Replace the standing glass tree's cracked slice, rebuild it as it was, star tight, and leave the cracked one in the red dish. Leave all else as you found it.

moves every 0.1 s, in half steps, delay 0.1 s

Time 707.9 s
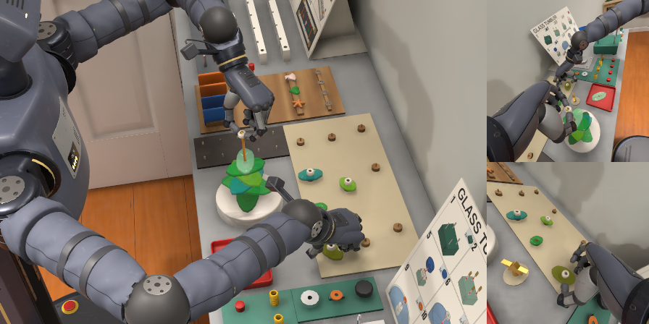C545 R523794485491598515583500555030t516516607i516578607m506543574r490540566l479539560e454729407 L483754522479594473422501562005t519468606i519440608m507456567r490458560l478459554e447728624

hold
hold
R500508500 L498514500
R500516500 L498528500
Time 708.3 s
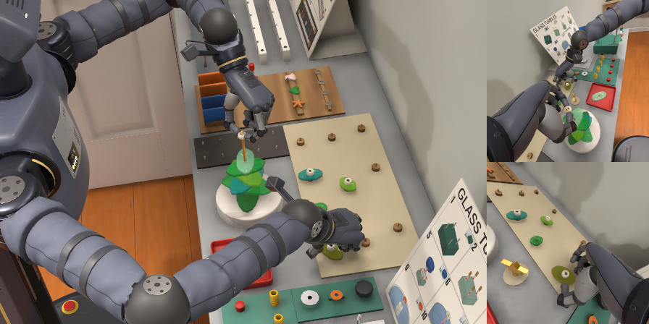C545 R523794485491598515583499555030t516516607i516578607m506543574r490540566l479539560e453729407 L483754522479594473422501562005t519468606i519440608m507456567r490458560l478459554e447729624

R500520500 L500544500
R498520500e502500502 L500554500
R498518500 L498550500t499499499i500503498
R500514500 L498542500
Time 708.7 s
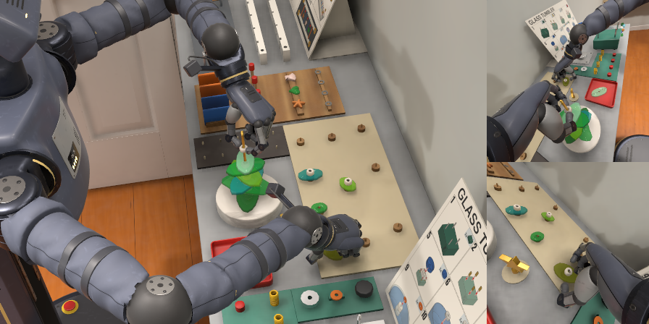C545 R523798485491598515583500555030t516516607i516578607m506543574r490540566l479539560e454730407 L483764522479594473422500562004t519468606i519440608m507456567r490458560l478459554e447733625

R500510500 L500528500
R500506500 L500516500
hold
hold
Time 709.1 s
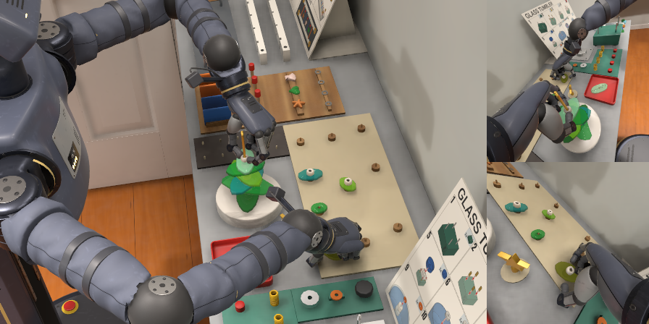C545 R523800485491598515583500555030t516516607i516578607m506543574r490540566l479539560e454731408 L483770522479594473422501562004t518467606i518440608m507456567r490458560l478459554e446737625

hold
hold
Rt501507499i501494500 Li500502499
Rt502512500i502488501 Lt500499500i500501500
Lt500501500i500499500
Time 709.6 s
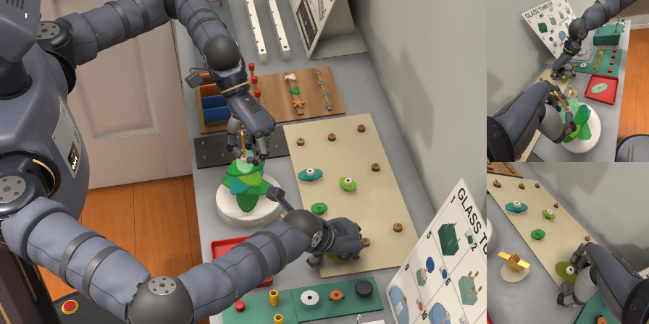C545 R523800485491598515583500555025t516519607i516575607m506543574r490540566l479539560e454731408 L482770522479594473422501562004t518467606i518440608m507456567r490458560l478459554e446737625

Rt501502500i500501500 Lt500503501i500497500
Rt500500498i500499497m500500498r500500499l500500499 Lt500505500i500496500
Rt500504497i501495496m500500497r500500497l501500497 Lt499507500i499493500m500500501r500500501l500500501
R500500500t500506498i501492497m500500497 Lt499507500m500501504r500500502l500500502
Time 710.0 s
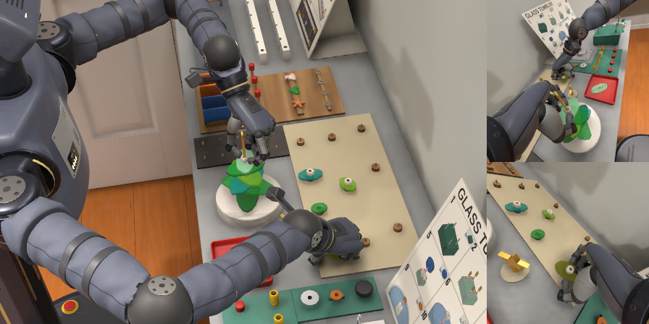C545 R523800485491598515583500555020t517523607i517572608m506543574r490540566l479539560e454731408 L482770522479594473422501562008t518470606i518438608m507456567r490458560l478459554e446737625

Rm500500497r500500497 Lm500501505r500500503
Rt501509498i501491498m500500497r500500497l501500497 Lt499503500i499498500m499500505
Rm500500497 Li500498500r500500502l500500502
Rm500500497r500500497 Li500499500r500501504l501502503
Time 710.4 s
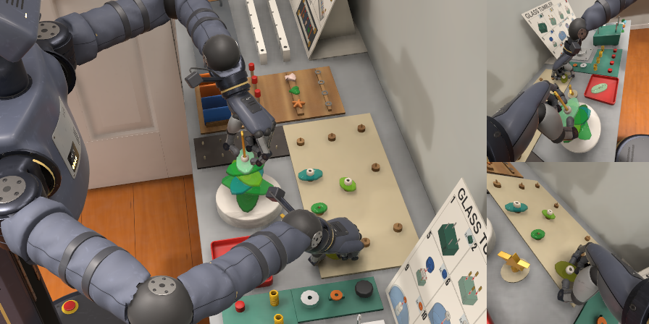C545 R523800485491598515583500555018t517523606i517570607m506544569r490540562l479539556e454731408 L482770522479594473422501562018t517477606i517432608m506456573r490458563l478459556e446737625

Rt500510497i501491497m500500497r500500497l500500498 L500494500t500499500i500502499r500501503
R500498500 L500484500t500496499i500505498m500500498r500501499l501501500
R500492500m500500497r500501497l500501498 L500468500t501495499i501505498m500500497r500500497l501500497
R500488500 L498452500t500499501i500499501m500500501r500500501l500500501e505470495
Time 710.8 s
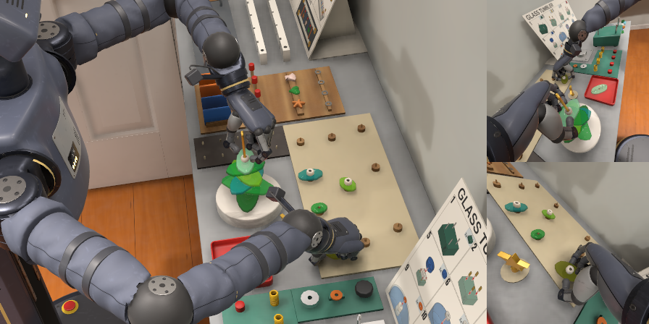C545 R523800485491598515583500555018t516524606i517570607m506544566r490540559l479539553e454731408 L483768522479594473422501562016t517476606i517433607m506456573r490459565l479461559e446736625

R498484500 L498432500t500500501r500500502l500500502e507460493
R498480500m500501498r499501499l500501499 L500424500m500500502l500500502
R500478500 L500430500m500500501
R500474500 L499442506
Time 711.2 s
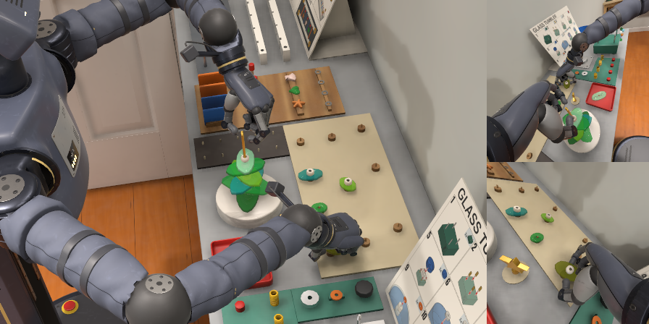C545 R522796485491598515584499555018t516524606i517570607m506544563r490541557l479541552e454729407 L482753522479594473422501562015t517474606i517432608m506456574r490459566l479461559e447729624

R500466500r500502499l500501499 L499456520
R498456502500498502500 L500470544
R495442505500494502500 L497478578
R492426511498486500500 L496486604e434504566
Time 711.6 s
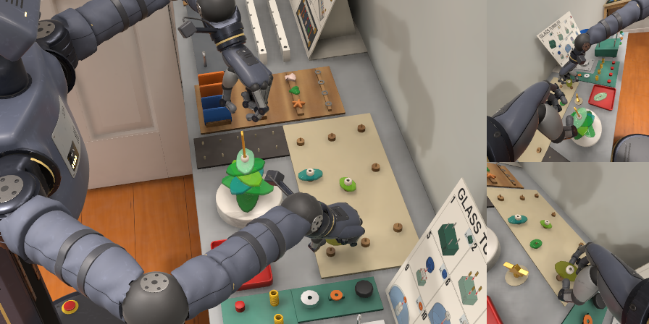C545 R522788485490598515583500556018t516524606i517570607m506545563r490543556l478542551e453727407 L482744528479594473422501562015t517474606i517432608m506456574r490459566l479461559e445725626

R481406522498478500500 L496492621
R465396534500470500500e499462506 L496496621
R449398547500468500500 L495498610
R437406558500468500500 L496500590
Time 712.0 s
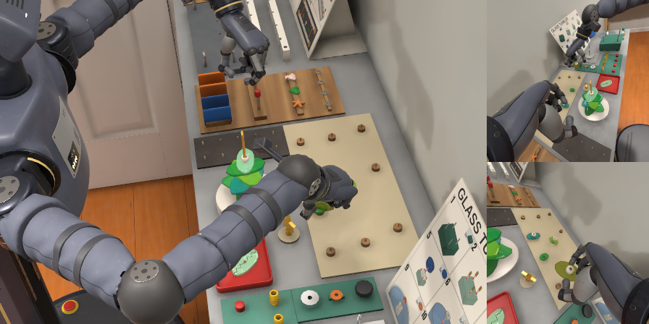C545 R518770489488599513573500568018t516524606i517570607m506545563r490543556l478542551e453720407 L482742551480594473421501562015t517474606i517432608m506456574r490459566l479461559e429727641

R428418569500466502500 L500500561
R423432574500466502500 L499502536
R419446578500468502500e516468532 L500500518
R417460577502470502500e515468534 L501500508
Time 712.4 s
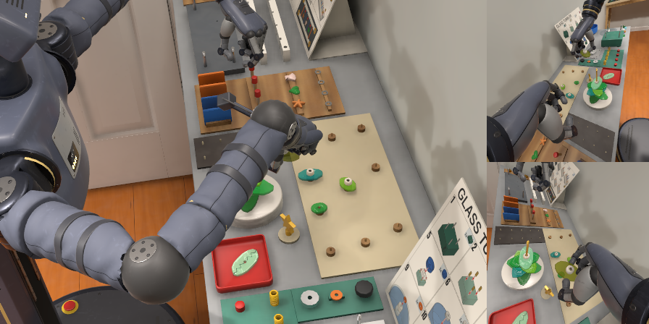C545 R500750506485599508551500586018t516524606i517570607m506545563r490543556l478542551e455714412 L481743566480594473422501562015t517474606i517432608m506456574r490459566l479461559e420729646

R421476572502472500500e517480535 L499500504
R437492560500478500500
R458508539500488502500
R477518521502494502500
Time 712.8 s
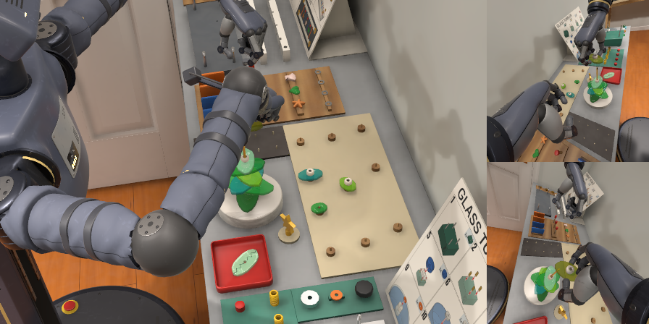C545 R486746519484599505536501593018t516524606i517570607m506545563r490543556l478542551e459708419 L481742567479594473422501562015t517474606i517432608m506456574r490459566l479461559e419729647

R491522509
R498518502
R500510500500500500500
R500504500
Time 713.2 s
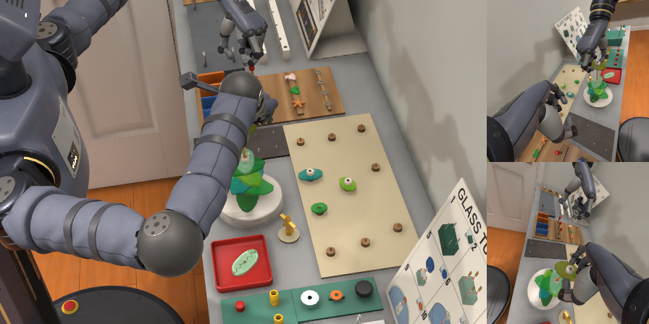C545 R483750522483598506533500594018t516524606i517570607m506545563r490543556l478542551e460710421 L481743567479594473422501562015t517474606i517432608m506456574r490459566l479461559e419729647

hold
hold
R500500498
hold
hold
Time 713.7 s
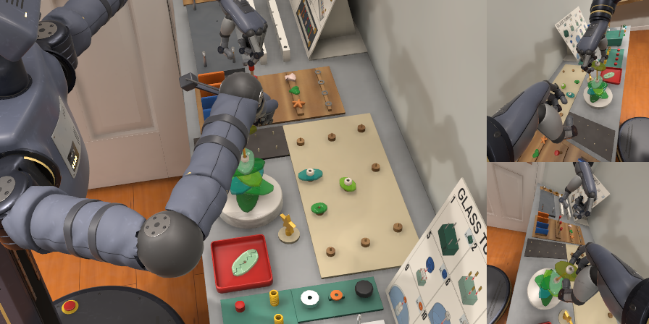C545 R483751522483598505533500594018t516524606i517570607m506545563r490543556l478542551e460710420 L481743567479594473422501562015t517474606i517432608m506456574r490459566l479461559e419729647

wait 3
R500500500
R500504500
R500508500
R500508500
R500506500
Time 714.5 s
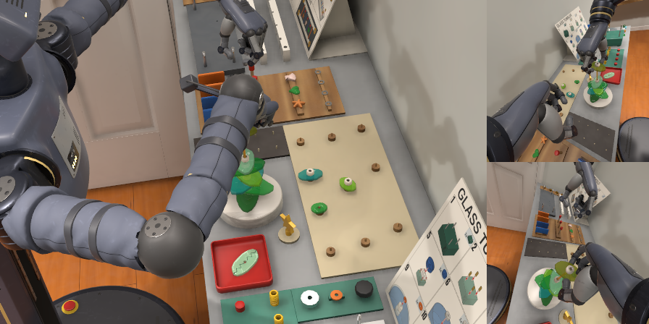C545 R483752522483598505533500594018t516524606i517570607m506545563r490543556l478542551e460711420 L481743567479594473422501562015t517474606i517432608m506456574r490459566l479461559e419729647

R498506500
R498508500
R500510500
R500510500
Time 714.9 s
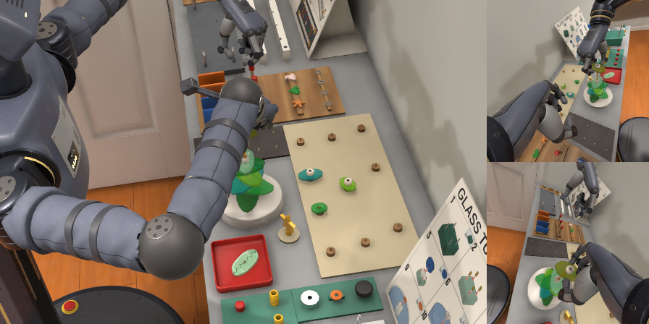C545 R483753522483598505533500594018t516524606i517570607m506545563r490543556l478542551e460712420 L481743567479594473422501562015t517474606i517432608m506456574r490459566l479461559e419729647

R500508500
R500506500
hold
Rt502509498
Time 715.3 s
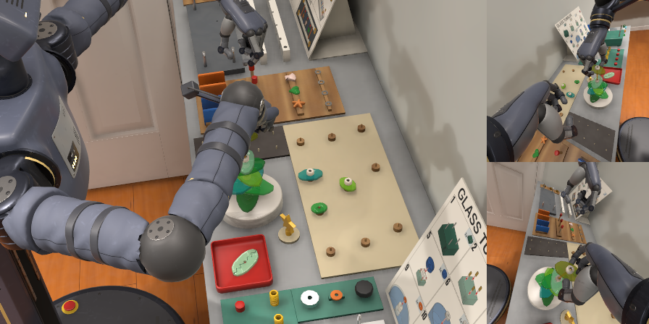C545 R483755522483598506533500594018t516524606i517570607m506545563r490543556l478542551e460713420 L481743567479594473422501562015t517474606i517432608m506456574r490459566l479461559e419729647

hold
hold
R500510500
R498522500
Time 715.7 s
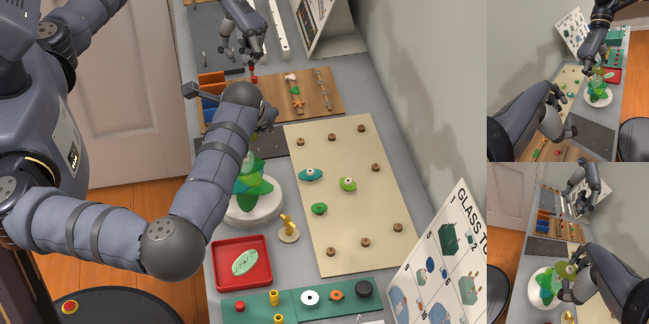C545 R483755522483598506533500594018t517524606i517570607m506545563r490543556l478542551e460713420 L481743567479594473422501562015t517474606i517432608m506456574r490459566l479461559e419729647

R498536500e501510496
R500546500e502514498
R500544500e502516498
R500536500
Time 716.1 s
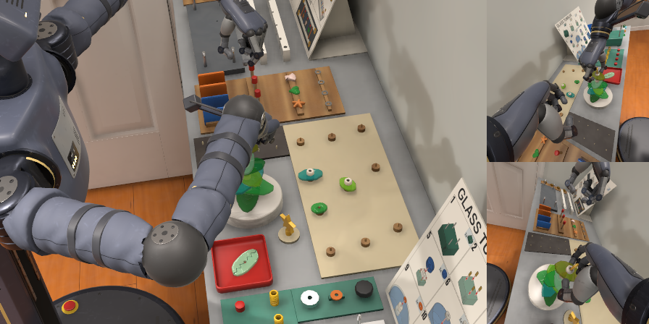C545 R483764522483598505533500594018t517524606i517570607m506545563r490543556l478542551e461715420 L481743567479594473422501562015t517474606i517432608m506456574r490459566l479461559e419729647

R500524500500500498500
R500514500
R498506500
hold
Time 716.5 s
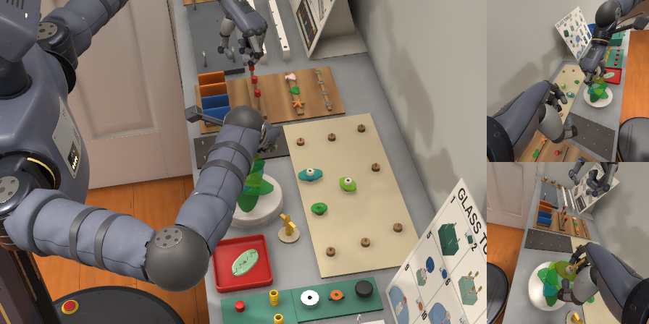C545 R483769522484599506533500594018t517524606i517570607m506545563r490543556l478542551e461718420 L481742567479594473422501562015t517474606i517432608m506456574r490459566l479461559e419729647

hold
Rt500507498i501493498
Rt500502499i500498499
Rt500499500i500501500
Rt500498500i500502500
Rt500496501i500503500
Rt499495500i499504500
Rt499495500i499505500m500499505r500500503l500498504
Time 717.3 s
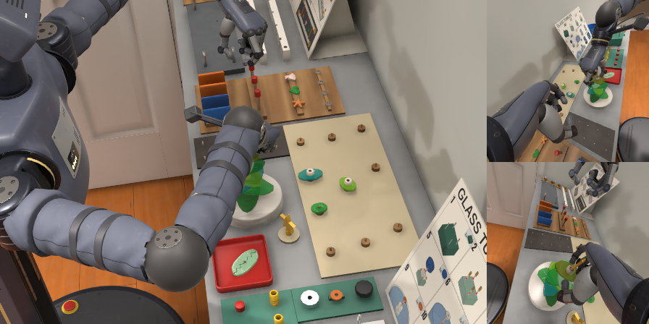C545 R483769522484599506533500594023t517521607i517573607m506545563r490543556l478542551e461718420 L481743567479594473422501562015t517474606i517432608m506456574r490459566l479461559e419729647

Ri499503500m500498507r500499504l500499503
R500498500m500498508r500498507l501498506
R500486500m500500506r500499504l500500503
R500468500m500501504r500501504l500500503
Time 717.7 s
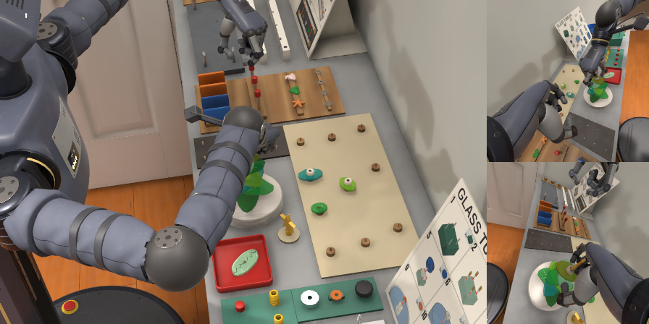C545 R483768522484599506533500594028t516517607i516577607m506542570r490541561l478540555e461718420 L481743567479594473422501562015t517474606i517432608m506456574r490459566l479461559e419729647

R500444500m500501503r500500502l500500502
R500424500r500500502
R500420500e493462505
R502426500r500499501l501500501e495464507
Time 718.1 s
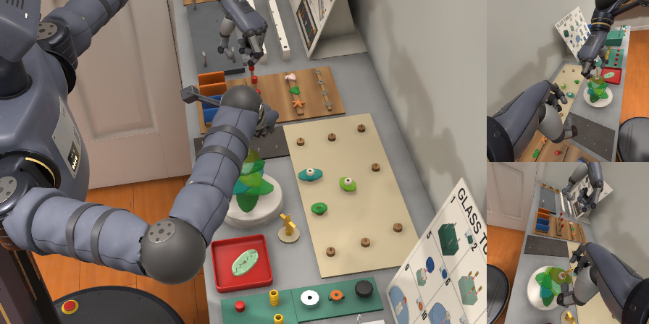C545 R483755522484599506533500594029t516517607i516577607m506543574r490541564l478540558e460714420 L481743567479594473422501562015t517474606i517432608m506456574r490459566l479461559e419729647

R509448505500496502500r500499501e502480514
R525472511500492502500
R551498523500486500500r500500501l500499501
R574524534500478500500r500500501
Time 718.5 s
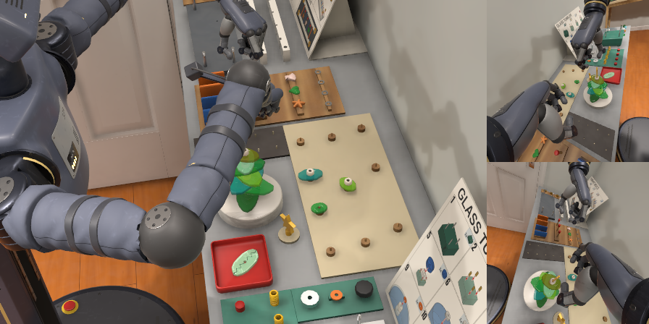C545 R487745524483598505529500596029t516517607i516577607m506543574r490540565l479540559e461709423 L481742567479594473422501562015t517474606i517432608m506456574r490459566l479461559e419729647

R587554540500476500500
R591580543500476500500e538552588
R580598537500476498500
R566610531500476498500
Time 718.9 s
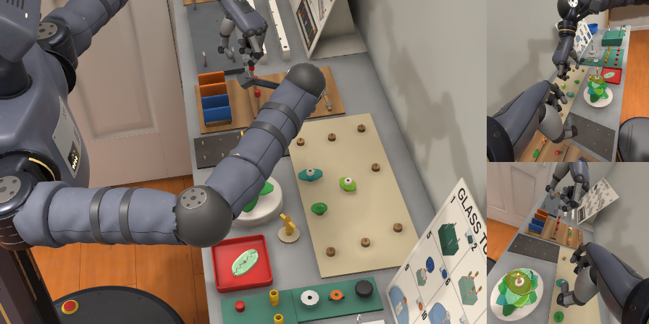C545 R506759533482598502511500599029t516517607i516577607m506543574r490540566l479539560e469718440 L481743567479594473422501562015t517474606i517432608m506456574r490459566l479461559e419729647

R549620523500478498500
R534618515500482498500e506566561
R519600509500490498500e501546538
R508576503500494498500
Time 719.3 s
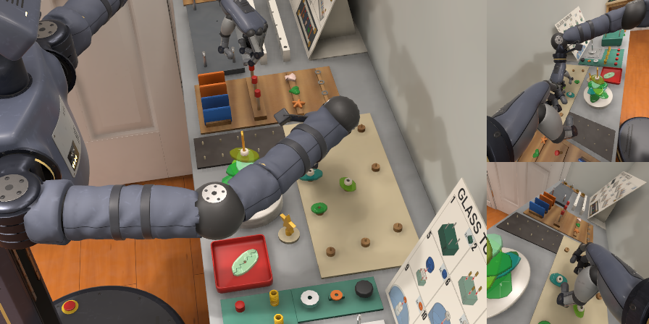C545 R515784537482598499495500600029t516517607i516577607m506543574r490540566l479539560e473734457 L481742567479594473422501562015t517474606i517432608m506456574r490459566l479461559e419729647

R502548500
R500522500
R500510500
R500504500
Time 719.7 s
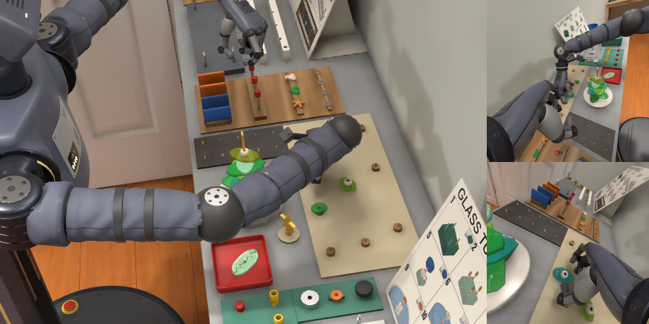C545 R516793537482598499493500600029t516517607i516577607m506543574r490540566l479539560e472740460 L481742567479594473422501562015t517474606i517432608m506456574r490459566l479461559e419729647

hold
hold
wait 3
R500510498
R498520498
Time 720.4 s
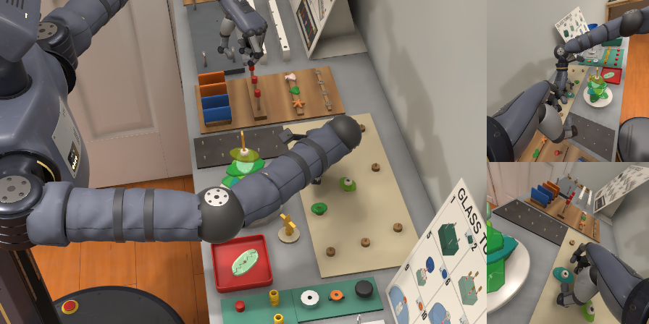C545 R516794537483598499494500600029t516517607i516577607m506543574r490540566l479539560e472740460 L481743567479594473422501562015t517474606i517432608m506456574r490459566l479461559e419729647

R498528500
R500526500
R500518500
R500510500
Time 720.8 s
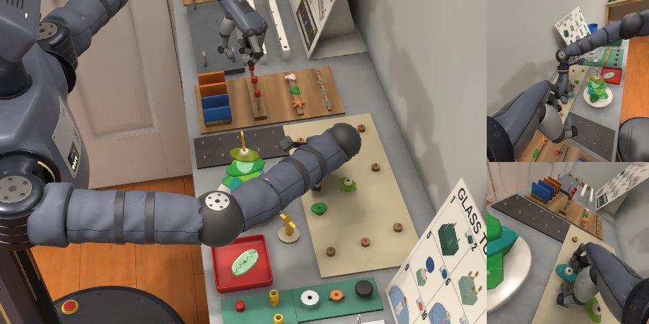C545 R516799537483598499494500600029t516517607i516577607m506543574r490540566l479539560e472743460 L481743567479594473422501562015t517474606i517432608m506456574r490459566l479461559e419729647

hold
hold
hold
Rt501508500i501492501
Rt501512500i501488501
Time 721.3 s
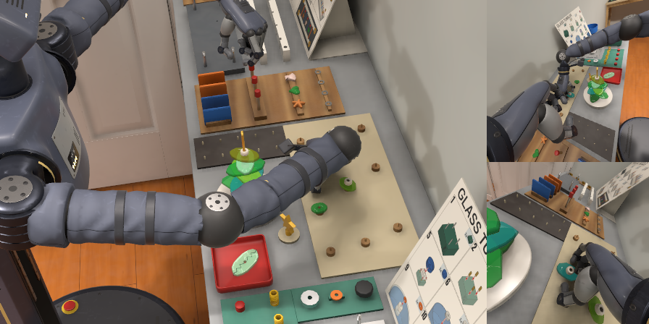C545 R516800537483598499494500600028t516517607i516577607m506543574r490540566l479539560e472744461 L481743567479594473422501562015t517474606i517432608m506456574r490459566l479461559e419729647

Ri501488500
Rt501507499i501494499
Rt500496499i501498498
Rt499499498i501494497m500500498r500500498l500501498
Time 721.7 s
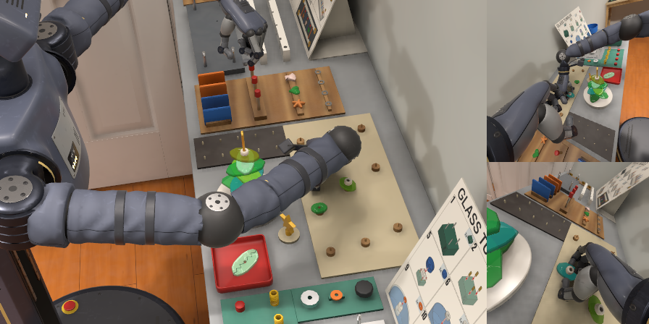C545 R516800537483598499494500600015t517525607i517568609m506543574r490540566l479539560e472744461 L481743567479594473422501562015t517474606i517432608m506456574r490459566l479461559e419729647

Rt500503498i502491496m500500497r500500497l501500497
Rt500507498i501492497m500500497l501501497
Rt501509498i501490497m500500497r500500497l501501497
Rt501509497i501490497m500500497r500500497
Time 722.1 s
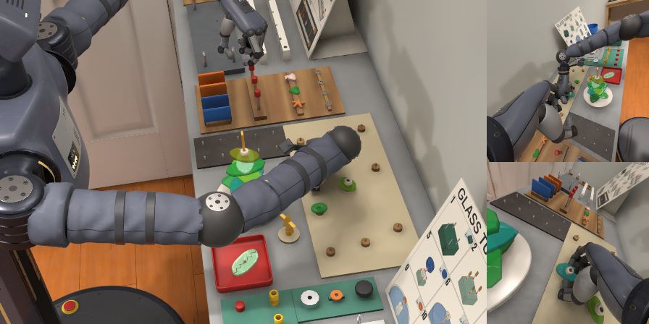C545 R516800537483598499494500600015t517524606i518566607m506543571r490540564l479539557e472744461 L481743567479594473422501562015t517474606i517432608m506456574r490459566l479461559e419729647

Rm500500497l500500498
Ri502489496m500500497r500500497l500500498
Ri502489495m500500497l500500498
R500496500
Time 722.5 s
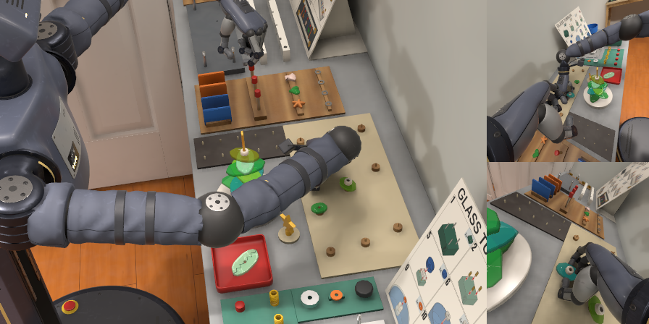C545 R516800537483598499494500600014t517525606i517566609m506544567r490540560l479540554e472744461 L481743567479594473422501562015t517474606i517432608m506456574r490459566l479461559e419729647

R500492500t500507497m500500497r500501497l500501498
R498486500
R498484500
R500480500m500501498r499501499l500501499
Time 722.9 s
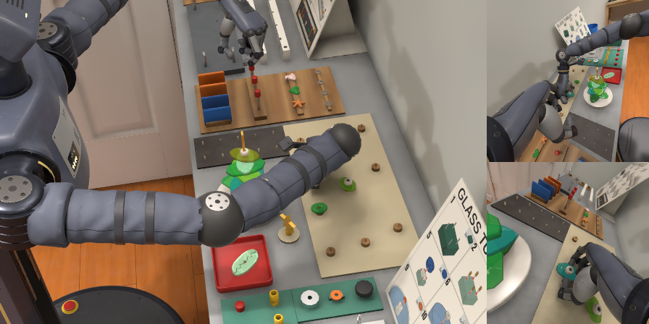C545 R516798537483598499494500600014t518525607i517566608m506544564r490541557l479541552e472743460 L481743567479594473422501562015t517474606i517432608m506456574r490459566l479461559e419729647

R500476500
R500470500
R500464500m500501500r500502499
R498454498500496500500e502472498
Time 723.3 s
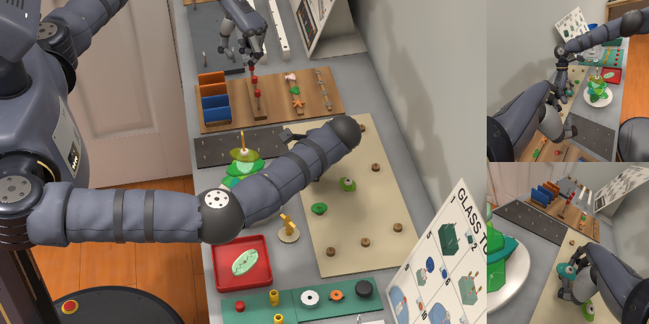C545 R516792537483598499494500600015t518525607i517566608m506545563r490542556l478542551e472741459 L481743567479594473422501562015t517474606i517432608m506456574r490459566l479461559e419729647

R496440497500490500500e503462505
R490420497500476500500
R477400493500460500500
R460386484500450500500
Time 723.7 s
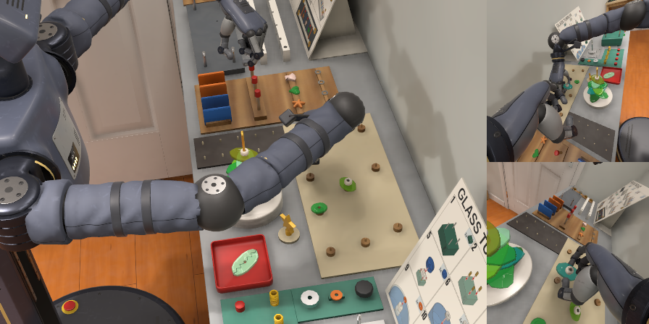C545 R514777536483599497480500598015t518525607i517566608m506545563r490543556l478542551e473733461 L481743567479594473422501562015t517474606i517432608m506456574r490459566l479461559e420730647

R443386476500446500500e497444506
R427396470500446502500e495446489
R414410462498446502500e494456471
R409434459498450502500e495472461
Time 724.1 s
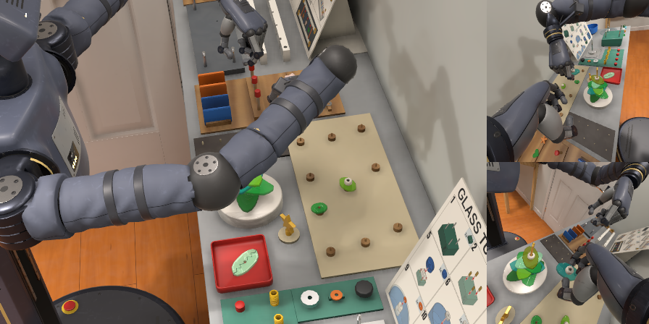C545 R503756532486599492448500585015t518525607i517566608m506545563r490543556l478542551e472722461 L481742567479594473422501562015t517474606i517432608m506456574r490459566l479461559e419729647

R414458462500456502500e494486457
R432486468500466502500
R454506480500480502500
R475520489500492502500
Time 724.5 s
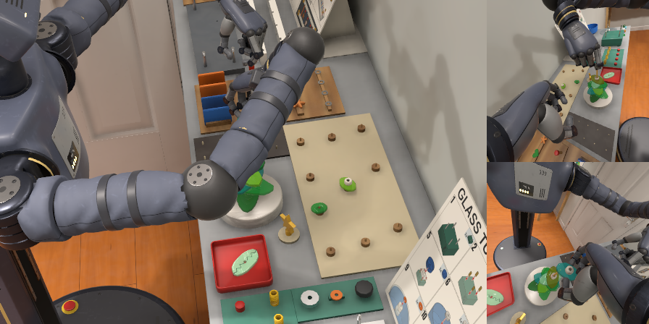C545 R484746523490599487422500563015t518525607i517566608m506545563r490543556l478542551e472718453 L481742567479594473422501562015t517474606i517432608m506456574r490459566l479461559e419729647

R490522497
R498516500
R500510500
hold
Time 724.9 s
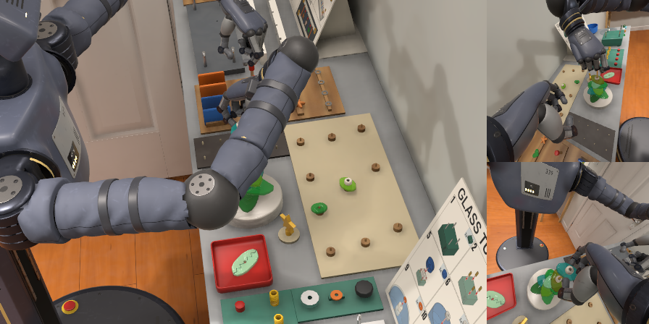C545 R483750522490599487421500561015t518525607i517566608m506545563r490543556l478542551e472720450 L481743567479594473422501562015t517474606i517432608m506456574r490459566l479461559e419729647

hold
R500500500
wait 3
R500502500498498500500
R500504502
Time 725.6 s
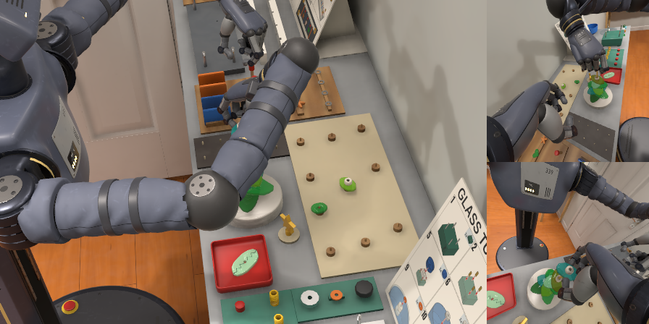C545 R483751522490599487421500561015t518525607i517566608m506545563r490543556l478542551e472721450 L481743567479594473422501562015t517474606i517432608m506456574r490459566l479461559e419729647

R500506502
R500508500
R500508498
R500506500
